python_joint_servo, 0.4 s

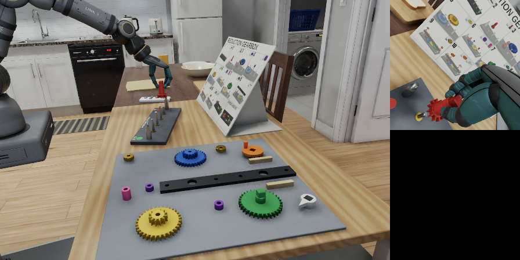R joints 2 21 10 100 -30 26 38, 574 42 126, 0 0 -100, 99 -16 0, 13, tips 13 26 104, 20 51 105, 5 53 105. Torso joints 469. Base. Camera 359 -946 363, 30 87 -39, 94 -34 -4
arm.servo_j([0.042, 0.371, 0.180, 1.739, -0.521, 0.456, 0.668])
arm.gripper.move(0.013)
arm.move_thumb(0.013, 0.026, 0.104)
arm.move_index(0.020, 0.051, 0.105)
arm.move_middle(0.005, 0.053, 0.105)
torso.move(0.469)
base.move(0.000, 0.000, 0.000)

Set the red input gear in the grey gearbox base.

arm.servo_j([0.036, 0.400, 0.167, 1.743, -0.537, 0.421, 0.676])
arm.gripper.move(0.000)
arm.move_thumb(0.014, 0.037, 0.101)
arm.move_index(0.019, 0.046, 0.103)
arm.move_middle(0.005, 0.046, 0.102)
